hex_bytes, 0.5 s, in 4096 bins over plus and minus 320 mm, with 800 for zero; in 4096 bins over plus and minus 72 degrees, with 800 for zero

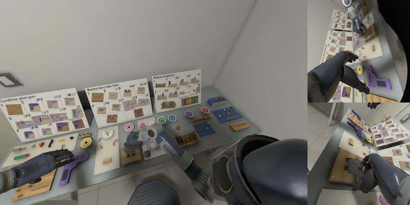R -126 661 244, -9 100 3, -100 -9 3, 11, tips 17 28 106, 18 65 108, 7 44 66, -10 42 58, -21 41 53. L -413 509 95, -23 95 21, -75 -4 -66, 96, tips 15 12 123, 21 -106 124, 4 -106 125, -13 -107 122, -28 -104 102. Base. Camera 688, 0 73 69, 100 0 0

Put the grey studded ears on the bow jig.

7E684A7727BD7D0870DE18008087FF8008078008008008168017F88177FD7F980C800800800800800800000800800800800800800800800800800800800800800800800800800
